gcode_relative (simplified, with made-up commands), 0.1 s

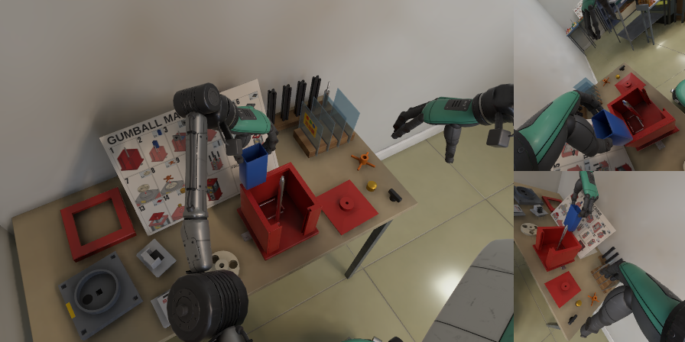R 428 -301 318, 0 1 -100, 91 42 1, 96, tips 15 -12 123, 21 106 124, 4 106 125, -13 107 122, -28 104 102. L 613 6 282, 0 0 -100, 3 100 0, 51, tips 15 -12 124, 24 -78 126, 6 -78 126, -10 -43 56, -22 -42 51. Base. Camera 198 247 925, 48 -29 -83, -50 -86 1

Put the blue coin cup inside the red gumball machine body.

T2 G91 G1 X-7.1 Y-9.6 Z-2.1 A0.2 B-0.2 C-0.2 S35.3
